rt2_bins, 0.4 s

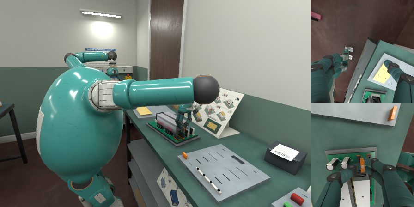R 421 -243 99, -6 0 -100, -100 1 6, 1, tips 0 -9 145, 12 9 147, -12 9 146. L 267 403 220, -1 0 -100, 99 15 -1, 105, tips 0 62 145, 12 -61 147, -12 -61 147. Base. Camera -145 -787 482, 54 78 -31, 83 -56 2

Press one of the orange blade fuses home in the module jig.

0 133 137 114 128 128 128 255 128 128 128 128 128 128 128 128 128 128 128 128 128 128 128 41 128 128 128 128 128 128 128 128 128 128 128 128
